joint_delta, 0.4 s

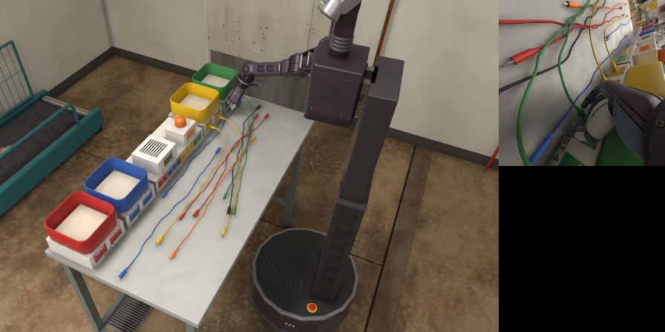R joints 32 37 -29 42 80 -57 -120, 515 -358 29, 36 -25 -90, 10 97 -23, 10, tips 15 23 91, 14 56 92, 5 36 62, -8 34 55, -18 33 51. Torso joints 839. Base. Camera -48 1198 1262, 21 -68 -70, -95 -32 4

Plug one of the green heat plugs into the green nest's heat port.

R488507499522496500517500t500500500i500500500m500500500r500500499l500500500 B500500500
